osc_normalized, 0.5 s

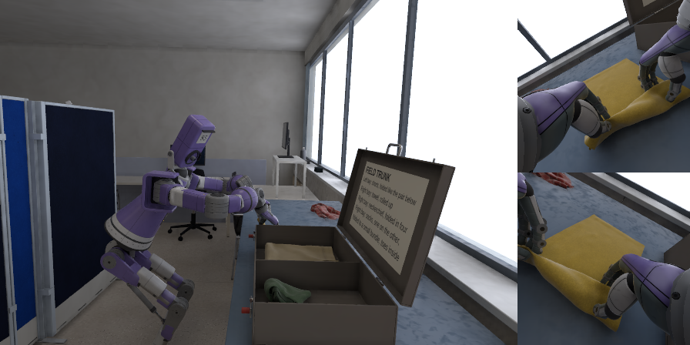R 565 -74 29, -20 18 -96, 98 9 -18, 40, tips 14 19 124, 21 74 125, 4 74 125, -13 75 122. L 548 70 66, 2 -17 -98, -100 9 -4, 2, tips 16 -39 124, 21 -56 125, 4 -56 124, -13 -52 121. Base. Camera 475 -1727 543, 2 99 -12, 100 -2 3

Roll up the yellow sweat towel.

[0.000, 0.000, 0.000, 0.000, 0.000, 0.000, 0.17, 0.000, 0.000, 0.000, 0.000, 0.000, 0.000, 0.000, 0.000, 0.000, 0.000, 0.000, 0.000, 0.171, 0.002, -0.029, -0.003, 0.348, -0.001, 1.00, 0.000, 0.000, 0.000, 0.000, 0.000, 0.000, 0.000, 0.000, 0.000, 0.000, 0.006, 0.000, 0.000, 0.000, 0.000]
